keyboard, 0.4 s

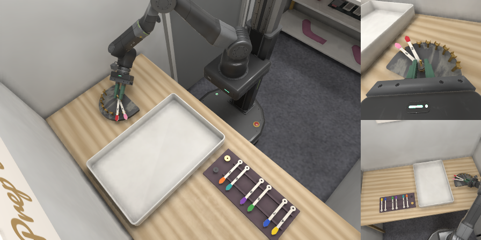R -388 989 703, -27 56 -78, -95 1 33, 18. Base. Camera 1864, -6 87 49, 100 7 0

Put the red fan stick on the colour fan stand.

> f2 z10
